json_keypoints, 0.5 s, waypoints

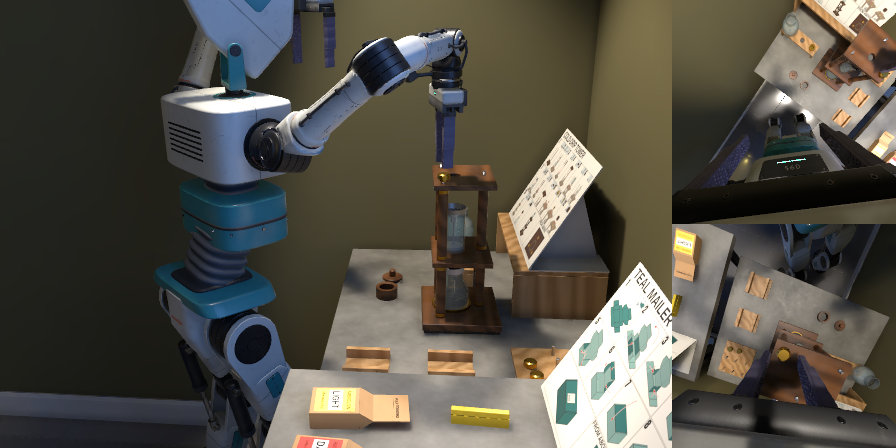R 390 -373 1149, 0 0 -100, 53 85 0, 50. L 302 4 1351, 0 0 -100, 0 -100 0, 128. Base. Camera -721 -1444 1555, 56 75 -34, 79 -61 -3
{"right": {"points": [389.8, -372.6, 1268.8, 371.1, -402.4, 1148.9, 408.1, -343.1, 1148.8]}, "left": {"points": [302.2, 4.0, 1470.6, 302.4, -70.1, 1350.7, 302.3, 77.8, 1350.5]}, "base": [0.0, 0.0, 0.000]}

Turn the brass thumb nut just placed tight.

{"right": {"points": [390.0, -373.7, 1233.9, 371.2, -403.3, 1114.0, 408.2, -344.0, 1113.9]}, "left": {"points": [302.4, 4.0, 1470.4, 302.6, -70.2, 1350.5, 302.5, 77.8, 1350.3]}, "base": [-0.2, -0.1, 0.000]}
